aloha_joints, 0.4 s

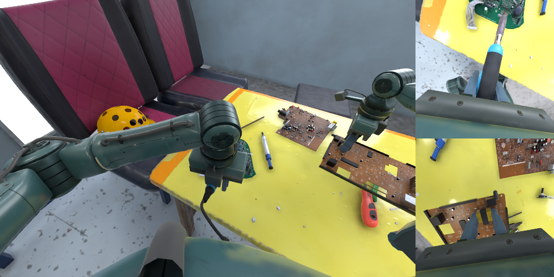R joints 43 74 -43 86 79 -90 -34, 430 -508 739, 1 1 -100, 66 -76 0, 30. L joints 69 2 -79 103 66 -103 69, 349 -79 762, 9 -3 -100, -43 -90 -1, 27. Torso joints 234. Base. Head -10 45. Camera 110 -14 1165, 70 -12 -71, -17 -99 0
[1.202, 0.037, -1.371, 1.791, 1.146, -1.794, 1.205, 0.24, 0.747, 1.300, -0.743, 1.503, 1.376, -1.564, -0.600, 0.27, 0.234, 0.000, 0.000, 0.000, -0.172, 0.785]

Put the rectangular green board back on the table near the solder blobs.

[1.203, 0.037, -1.370, 1.791, 1.148, -1.795, 1.205, 0.00, 0.752, 1.296, -0.744, 1.500, 1.374, -1.575, -0.600, 0.00, 0.234, 0.039, 0.051, 0.029, -0.172, 0.785]
